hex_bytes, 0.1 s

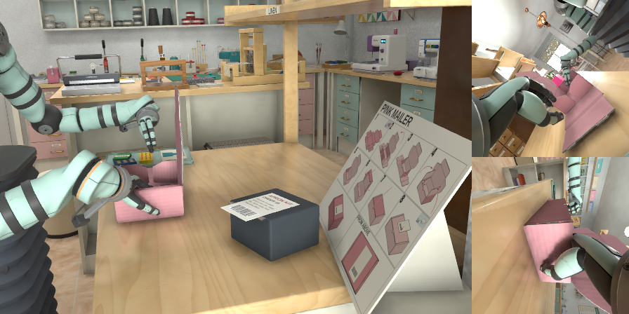R -176 338 876, 61 74 28, -15 -24 96, 6, tips 14 32 103, 18 49 104, 4 51 105. L -241 284 1207, 25 76 -60, -13 64 76, 22, tips 13 -22 105, 18 -56 105, 4 -56 105. Base. Camera 1142, -1 26 97, 100 3 0

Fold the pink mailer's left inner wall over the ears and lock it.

800805802800800800FFF8008008008008008008008008008028317FD8257FB7FBB8F800800800800800800800800800800800800
